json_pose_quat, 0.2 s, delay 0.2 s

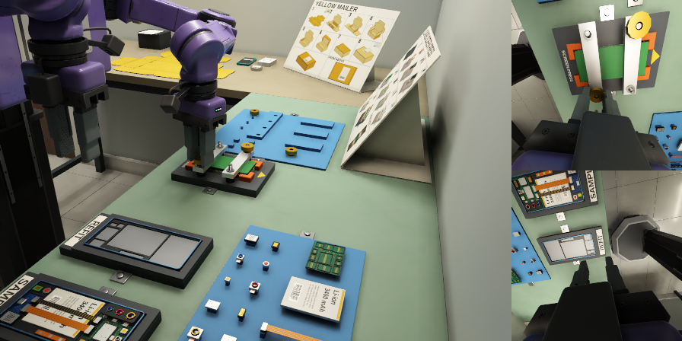R 380 -268 157, 0 0 -100, -100 0 0, 33. L 456 -27 54, 0 0 -100, 95 -31 0, 26. Base. Camera 785 -702 411, -27 85 -46, 95 32 4
{"right": {"position": [0.380, -0.268, 0.157], "rotation": [0.000, -0.708, 0.707, -0.001], "gripper": 0.033}, "left": {"position": [0.456, -0.027, 0.054], "rotation": [0.000, 0.808, 0.589, 0.001], "gripper": 0.026}, "base": [0.000, 0.000, 0.000]}

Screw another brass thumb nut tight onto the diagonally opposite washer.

{"left": {"rotation": [0.000, 0.809, 0.588, 0.001], "gripper": 0.041}}
